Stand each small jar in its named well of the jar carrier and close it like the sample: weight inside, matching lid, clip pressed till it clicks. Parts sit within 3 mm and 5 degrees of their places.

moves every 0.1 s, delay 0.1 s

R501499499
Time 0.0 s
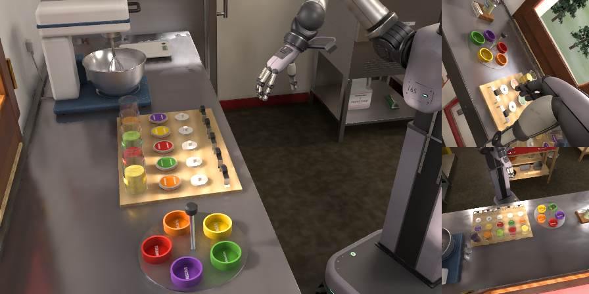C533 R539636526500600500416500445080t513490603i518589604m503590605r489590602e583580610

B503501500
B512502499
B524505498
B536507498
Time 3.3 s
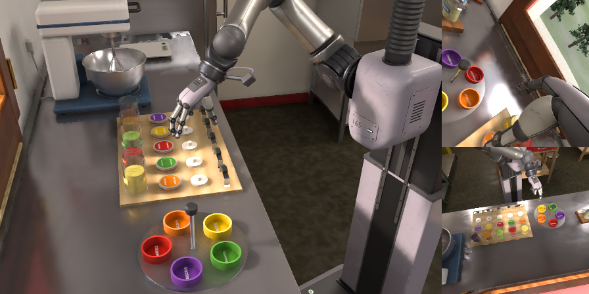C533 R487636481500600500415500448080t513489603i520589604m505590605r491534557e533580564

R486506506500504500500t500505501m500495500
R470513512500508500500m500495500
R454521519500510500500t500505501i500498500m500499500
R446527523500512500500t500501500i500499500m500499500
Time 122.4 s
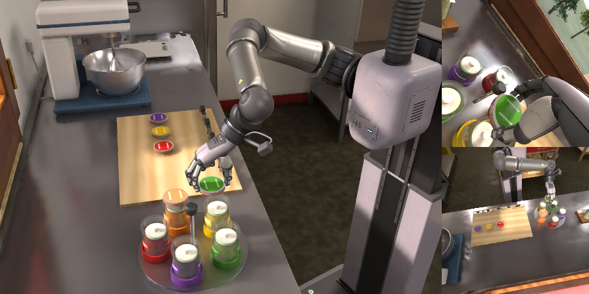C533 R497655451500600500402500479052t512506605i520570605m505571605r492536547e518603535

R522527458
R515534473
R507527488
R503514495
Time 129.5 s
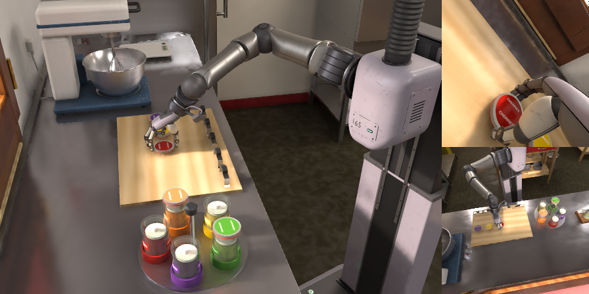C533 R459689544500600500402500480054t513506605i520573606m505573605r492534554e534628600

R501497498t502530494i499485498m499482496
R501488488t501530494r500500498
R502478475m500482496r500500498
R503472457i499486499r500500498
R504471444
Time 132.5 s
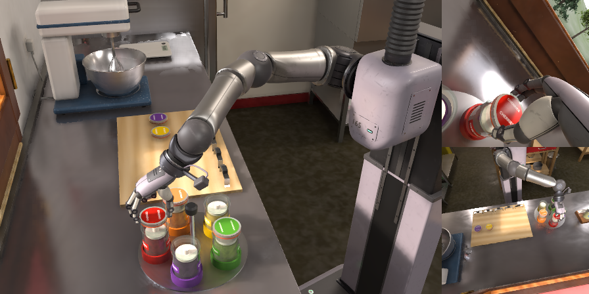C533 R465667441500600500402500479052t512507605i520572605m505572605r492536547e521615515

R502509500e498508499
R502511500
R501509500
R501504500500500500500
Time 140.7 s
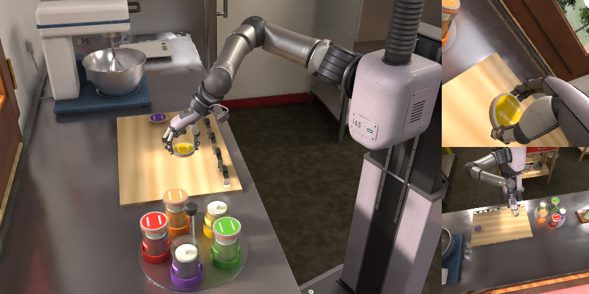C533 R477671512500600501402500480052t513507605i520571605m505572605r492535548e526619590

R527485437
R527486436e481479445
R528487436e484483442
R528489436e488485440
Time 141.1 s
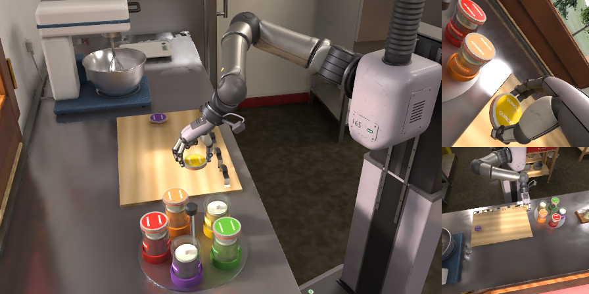C533 R486667491501600500402501480052t513507605i520571605m505572605r492536547e518610573

R528491436e492487438
R527494438e496490438
R524500445e499495444
R520507456e500501454
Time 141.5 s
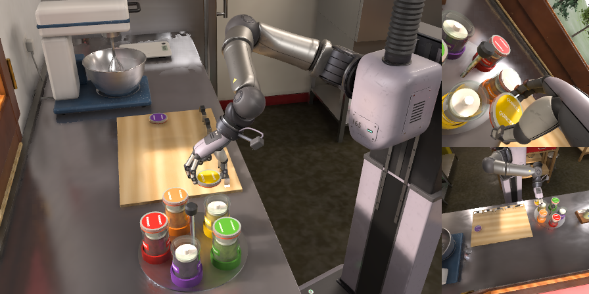C533 R495664470501600500402501480052t513507605i520571605m505572605r492536547e515606552

R514507472
R508504486
hold
hold
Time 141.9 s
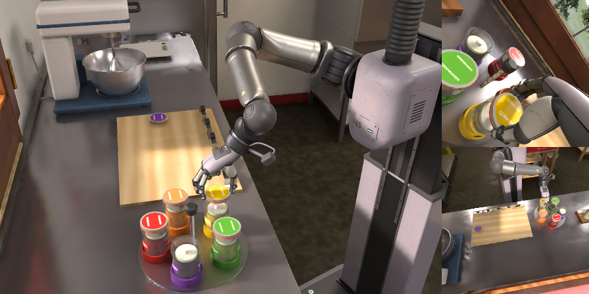C533 R499666461501600500402501480052t513507605i520571605m505572605r492536547e515606540

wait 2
R500502500
R500505500
R500510500
R501512500
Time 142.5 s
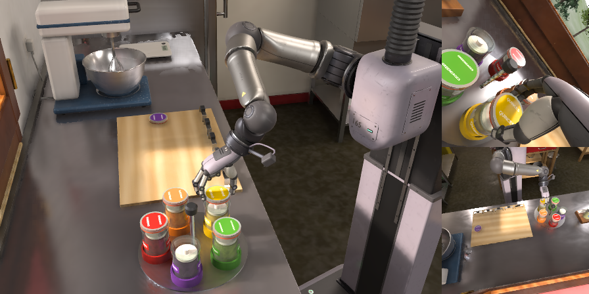C533 R499667461501600500402501479052t513507605i520571605m505572605r492536547e515606540

R501510500
hold
hold
hold
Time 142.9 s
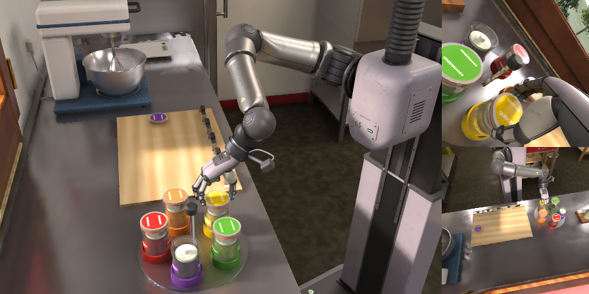C533 R499671461501600500402501479052t513506605i520571605m505572605r492536547e515608540

hold
Rt500523497i499489499m500488498
Rt500508500i500496500m500496500
Rt500499500i500501500m500501500
Rt500498500i500502500m500502500
Rt500497500i500503500m500503500
Rt500497500i500504500m500504500
Rt500496500i500505500m500505500r500499504
Rt500498500m500503500
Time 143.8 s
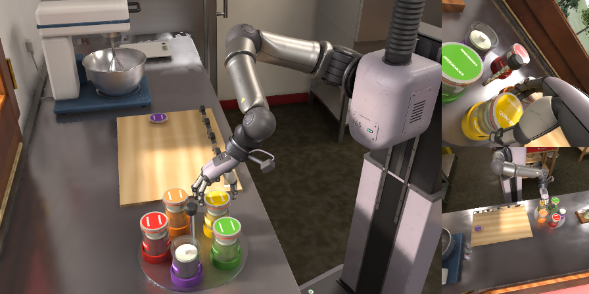C533 R499671461501600500402501479061t513502605i521575605m505576605r492536547e515608540

R501497500m500501500r500500505
R500487503i499500500r500499505
R497478510t500496500i499504500m500504500
R491478527r500499503e501493531
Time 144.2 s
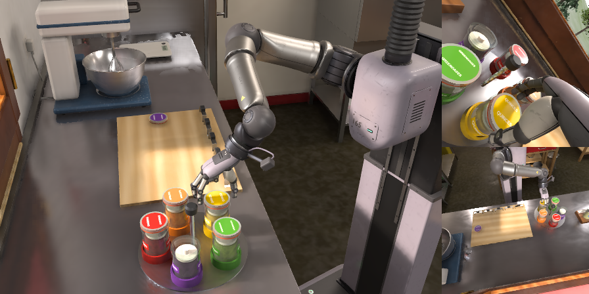C533 R499669461501600500402501479065t513500605i520578605m505578605r492534553e515607540

R484485545t500497500i500503500e501498547
R479494558e502506559
R477500563e505510563
R477505564e509514563
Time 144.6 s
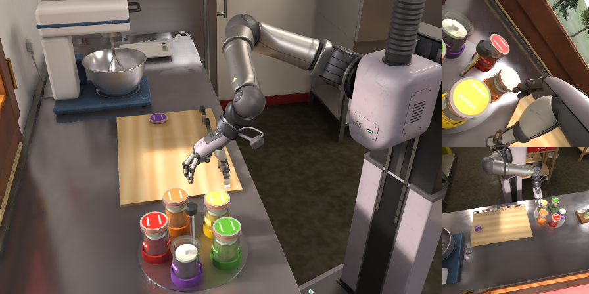C533 R493664476500600500402500479073t512496605i520582605m505582605r492534555e515606553

R478507563e513517561
R478509564e517521558
R478508563
R477509564
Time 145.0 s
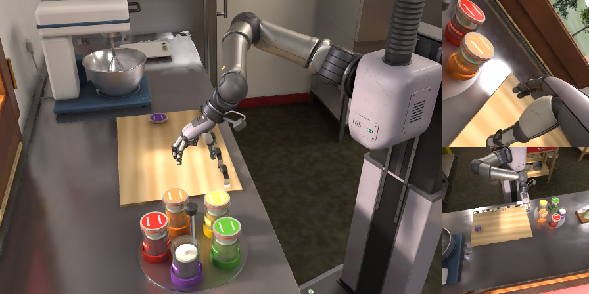C533 R484667497501600499402501479073t512496605i520582605m505582605r492534555e519611575

R477509563
R477510564
R477509563501501501500
R477509564
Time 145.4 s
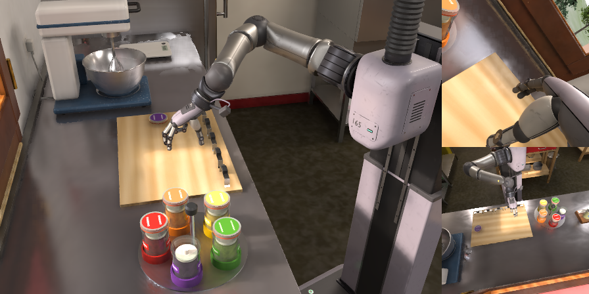C533 R476670519501600499402501479073t512496605i520582605m505582605r492534555e528619592

R477510564
R477510564
R477510563
R477509563
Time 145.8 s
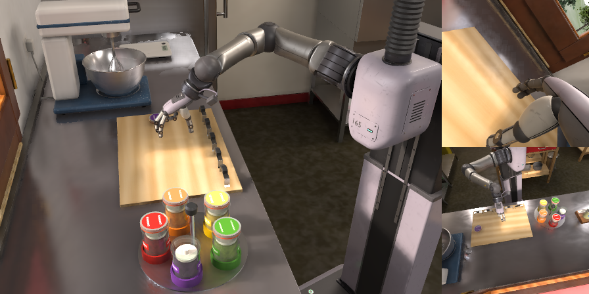C533 R468673540500600500402500480073t512496605i520582605m505582605r492534555e538628603

R477509563
R477509564
R477509564
R476509564
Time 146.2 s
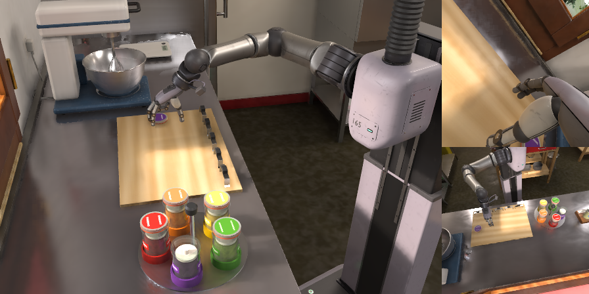C533 R459677562500600500402500480073t512496605i520582605m505582605r492534555e545633608

R477509562
R479508557
R483507547
R489504531
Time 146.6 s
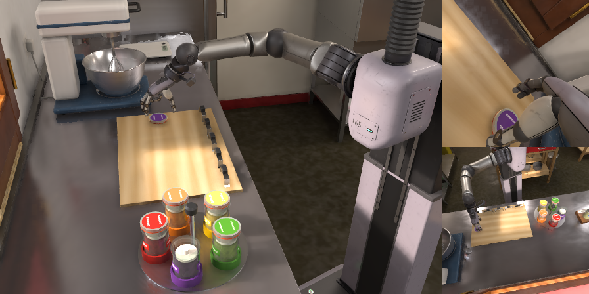C533 R451680582500600500402500480073t512496605i520582605m505582605r492534555e546634608

hold
hold
hold
hold
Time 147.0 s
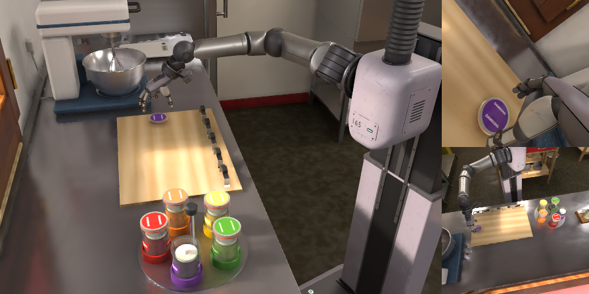C533 R449681588500600500402500480073t512496605i520582605m505582605r492534555e545634608

R501510499
R501520499
R501524499
R501521499
R501513499
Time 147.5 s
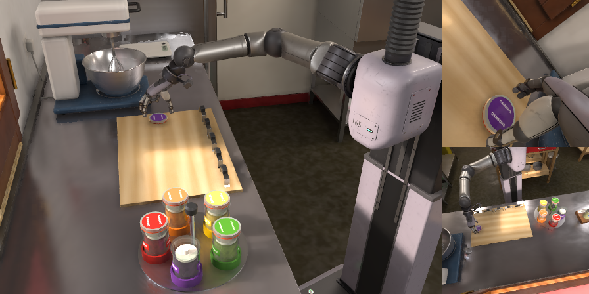C533 R449686588500600500402500480073t512496605i520582605m505582605r492534555e545634608

hold
hold
Rt500503500i500496500m500496500
Rt500511500i500488500m500488500
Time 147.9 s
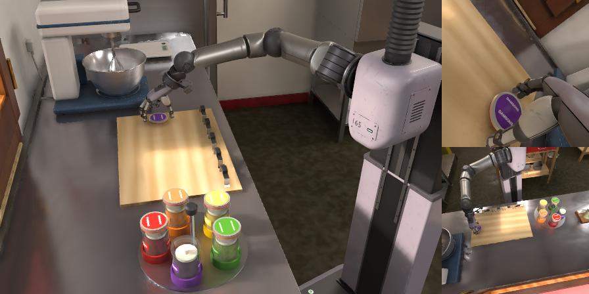C533 R449689588500600500402500480073t512496605i520582605m505582605r492534555e544634608

Rt500511500i500488500m500488500
Rt500510500i500490500m500490500
Rt500499500i500501500m500499500
Rt501511500i500496500m500496499r500500499
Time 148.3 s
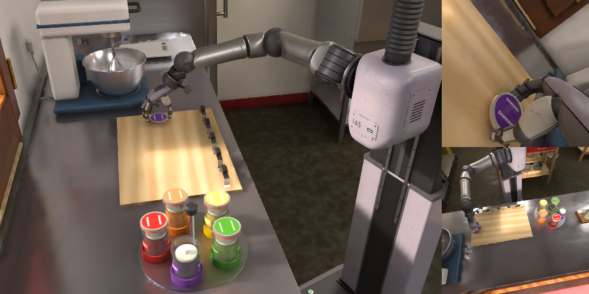C533 R449689588500600500402500480055t513504605i520571605m505572605r492534555e544634608

Rt501523498i499490499m500490498r500500497
Rt502532495i499485499m500486497
R501498497
R503489486t502531494i499484498m500484497r500500498
R506480473r500500498
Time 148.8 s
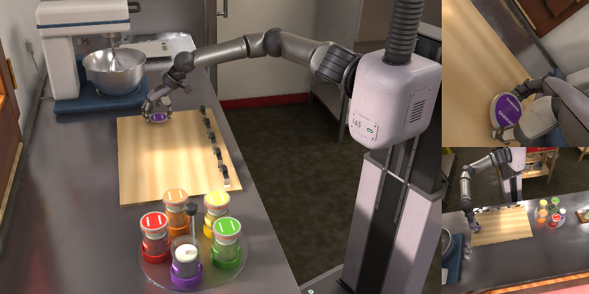C533 R449689588500600500402500480052t513506605i520571606m505572605r492534553e544634608

R509476455r500500498
R512476442
R513478433r500500498
R514479430
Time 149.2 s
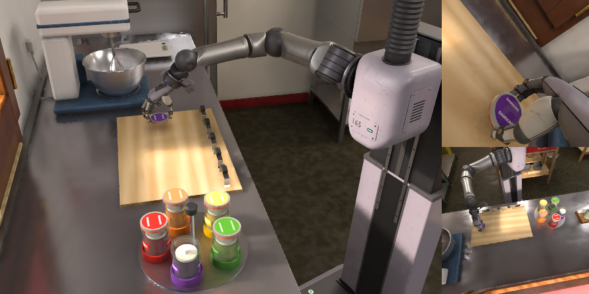C533 R452683576500600500402500480052t513506605i521571605m506571605r492534551e544633608

R514480429
R515481429r500501498
R515481429
R515482429
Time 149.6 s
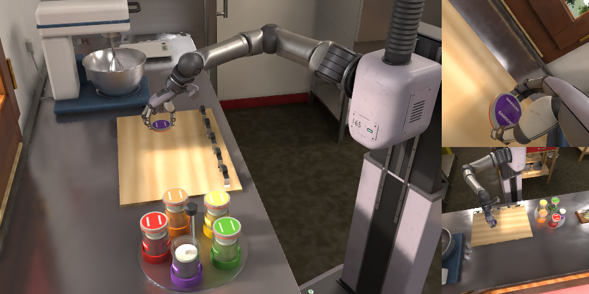C533 R457676552500600500402500480052t513506605i521571605m506571605r492534549e539629604

R515482429
R515482429i498484498r499501499e471478467
R515482429e472477463
R515483428
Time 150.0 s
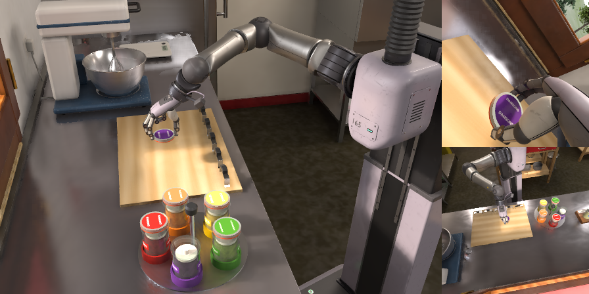C533 R461671529500600500402500480052t513506605i521571605m506571605r492535547e529620595

R515483428
R515483428
R515482429499499500500
R515482429e484481444
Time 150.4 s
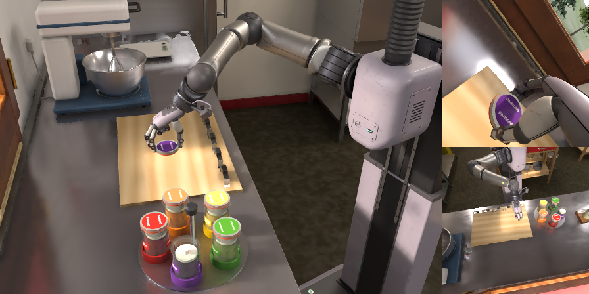C533 R466665505500600500402500480052t513506605i521571605m506571605r491536547e520612579

R515482429e487485441
R516483429e490488437
R516483429e495489436
R516485428e499492433
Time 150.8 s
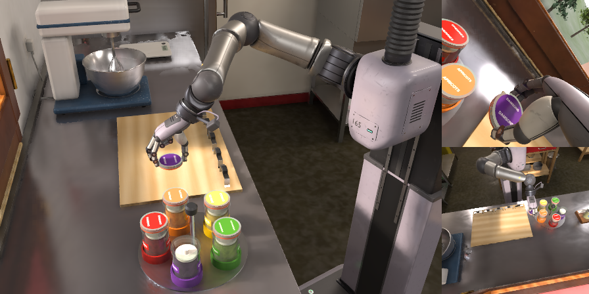C533 R471660481500600500402500480052t513506605i521571605m506571605r491536547e516606559

R516486428e504495432
R516488428e509498432
R516493428e514503430
R516497428e519509428
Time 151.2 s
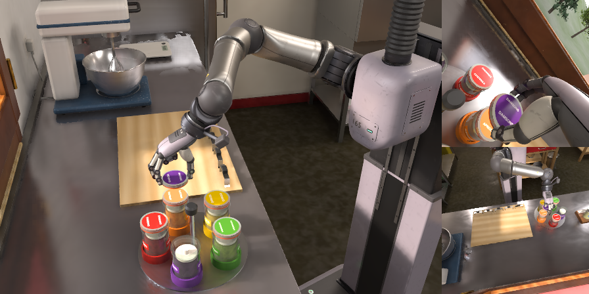C533 R476655458500600500402500480052t513506605i521571605m506571605r491536547e517604536

R516507430e523518428
R515517434e527527431
R512528449
R508535466
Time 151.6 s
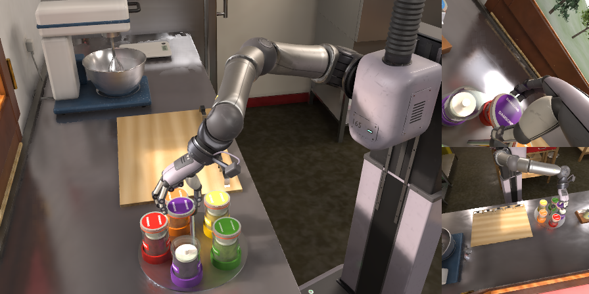C533 R481657434501600500402501480052t513506605i521571605m506571605r491536547e524609513

R504527483
R502515494
hold
hold
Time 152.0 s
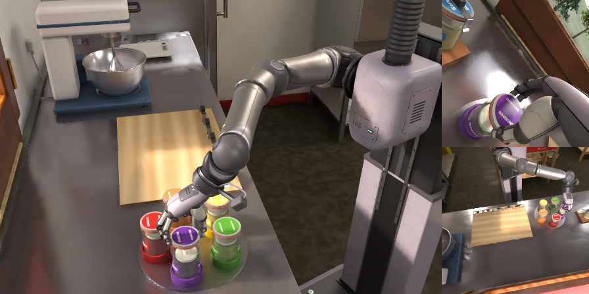C533 R483666425500600500402500479052t513506605i521571605m506571605r491536547e529616503

hold
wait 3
R502498501
hold
hold
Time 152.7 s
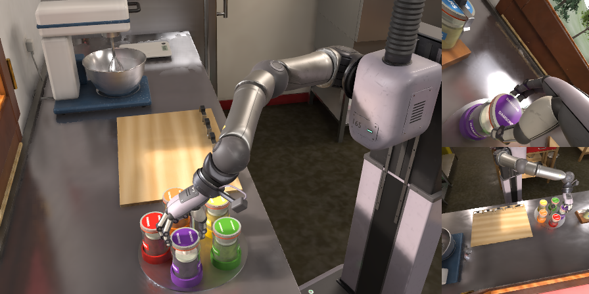C533 R483667425500600500402500479052t513506605i521571605m506571605r491536547e529616503

Rt503531494i497484498r500501500
R501499501
hold
hold
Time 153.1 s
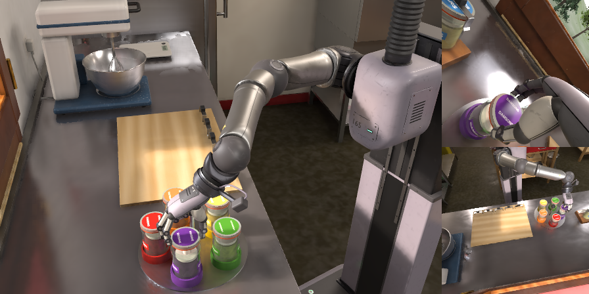C533 R483667425500600500402500479052t513506605i519571605m505571605r491536546e529616503

R500501501
R500505500
R500509500
R501511500
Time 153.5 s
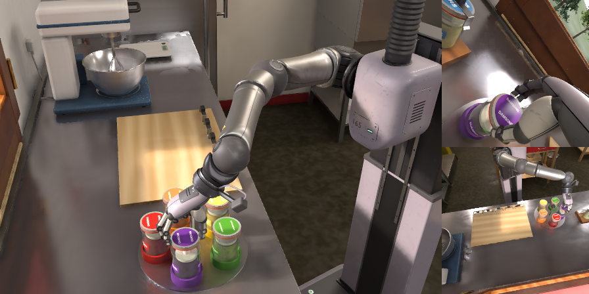C533 R483667425500600500402500479052t514506605i519571605m505571605r491537547e529617503

R501508500
hold
hold
Rt501531494i499484498
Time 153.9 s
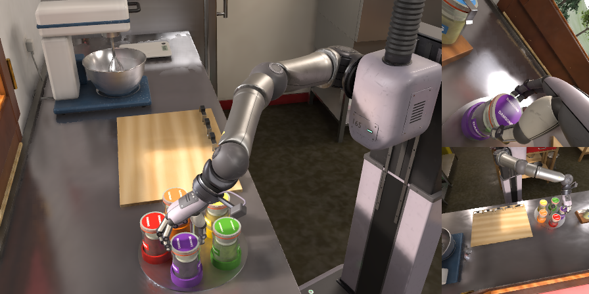C533 R483670425500600500402500479052t514506605i519571605m505571605r491537547e529618503

hold
hold
Rt500516499i499492500m500492499
Rt501500500i499500500m500499500
Rt500499500i500502500m500501500
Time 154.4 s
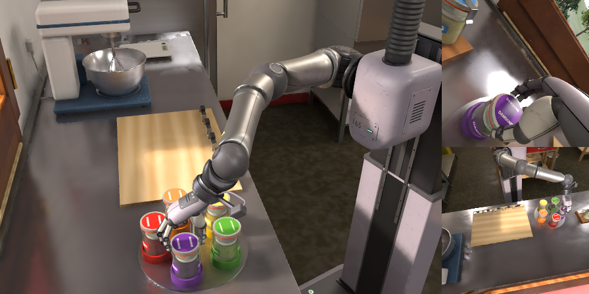C533 R483671425500600500402500479053t514505605i520571606m505571605r491537547e529618503

Rt500498500i500503500m500503500
Rt500497500i500504500m500504500
Rt500496500i500505500m500505500r500499502
R501500501t499497500r500498505
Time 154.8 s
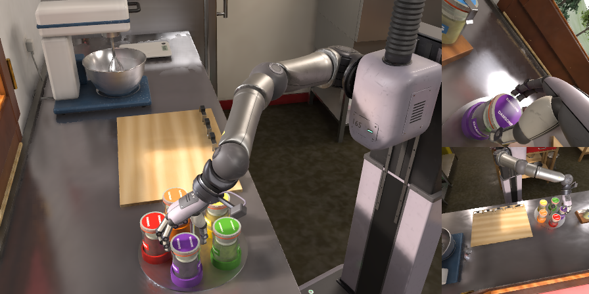C533 R483671425500600500402500479061t514502605i519575606m505575605r491537547e529618503

Rt499499500r501498505
R502490501t499501500r501498505
R502473503r500499504
R504461513t500507500i500492500m500492500r500500504
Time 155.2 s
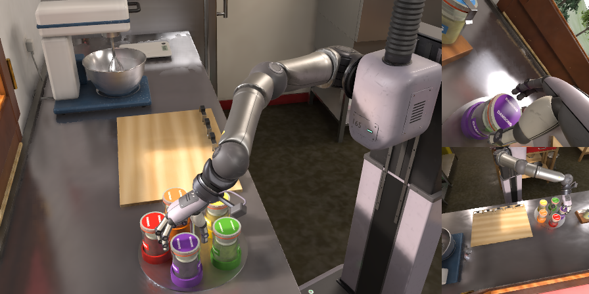C533 R483669425500600500402500479065t513500605i519578605m505578605r492534553e529618503

R509458530t500511500i500489500m500488500r500500502e483468536
R513466547t500511500i500489500m500488500e477466553
R516479559t500510500i500489500m500488500e476471564
R517492565t500510500i500489500m500490500e479478568
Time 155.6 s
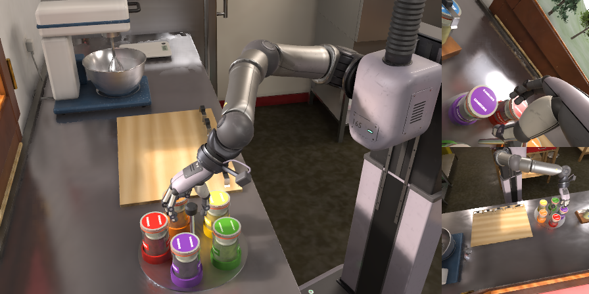C533 R485657436499600499402499479043t513511605i519567606m505566605r492534555e524608513

R519502568t500510500i500494500m500495500e483486568
R519509568t500499500
R519513567t500507499i500494499m500494499r500500499
R519516567501501499500t500503500i500498500m500498500r500500501
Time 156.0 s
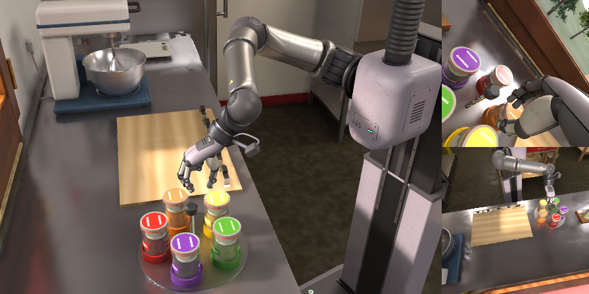C533 R491658458499600499402499479028t513518605i519559606m505559605r492534555e518602536

R519517566t500510498i500496499m500496499r500500499e500504562
R519518566t500501500i500501500m500501500r500500501e503510563
R518519566e506516564
R518520566
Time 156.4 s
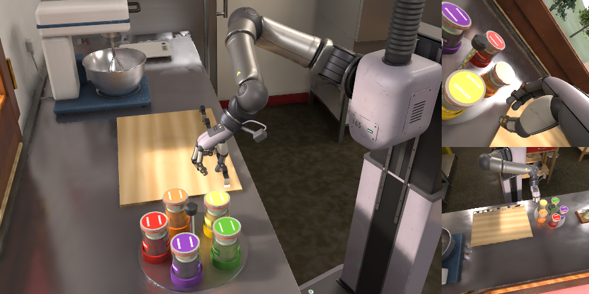C533 R496663480500600499402499480018t513524604i520555605m505555605r492534555e517602557

R518520565
R517521560
R516521552
R512517537
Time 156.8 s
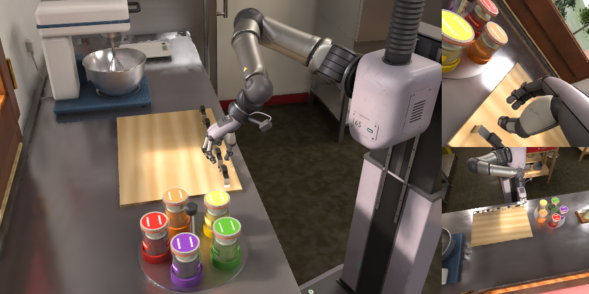C533 R501670502500600499402500480021t513523604i520556605m505556605r492534556e521610579

R508510520
hold
hold
hold
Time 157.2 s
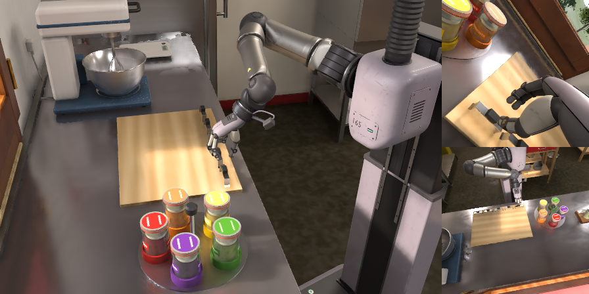C533 R503674509500600500402500480021t513523604i520556605m505556605r492534556e526615589

R500500500
R500501500
R500509499
R500518499
R500524499
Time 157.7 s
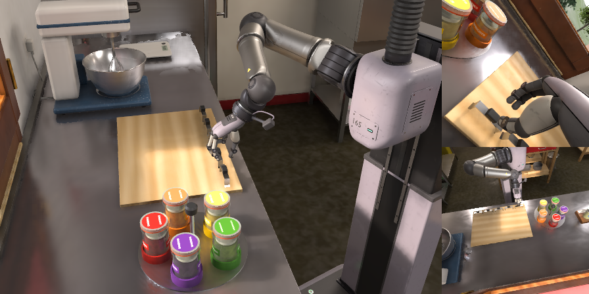C533 R503675509500600500402500480021t513523604i520556605m505556605r492534556e526616589

R500525499
R501520499
R501514499
R501508500
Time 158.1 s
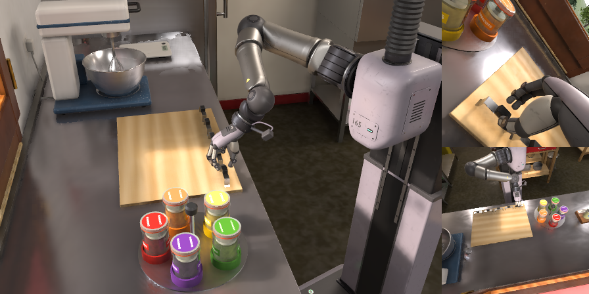C533 R503683509500600500402500480021t513522604i520556605m505556605r492534556e524617587

hold
hold
Rt500504500i500497500m500496500
Rt500505500i500496500
